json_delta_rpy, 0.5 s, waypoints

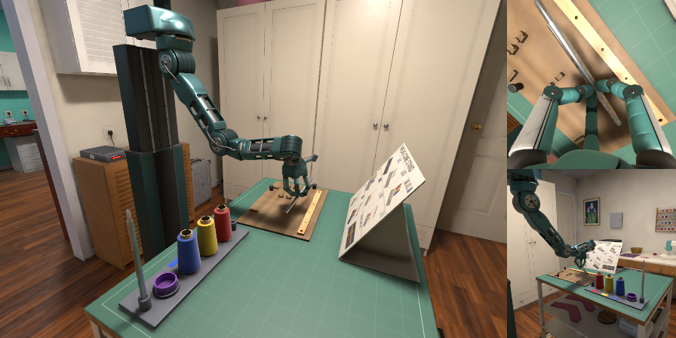R 540 131 71, 7 27 -96, 43 -88 -21, 4, tips 0 -6 147, 15 8 151, -7 4 149. Base. Camera 838 -670 452, -50 80 -32, 85 53 0

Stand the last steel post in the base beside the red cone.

{"arm": {"position": {"x": -17.2, "y": -79.5, "z": 37.1}, "rotation": {"roll": 24.6, "pitch": -6.4, "yaw": -22.4}, "grip": 0.17, "thumb": {"thumb_x": 0.0, "thumb_y": 17.9, "thumb_z": -12.8}, "index": {"index_x": -37.2, "index_y": -21.1, "index_z": -30.8}, "middle": {"middle_x": 27.7, "middle_y": -15.8, "middle_z": -25.5}}}
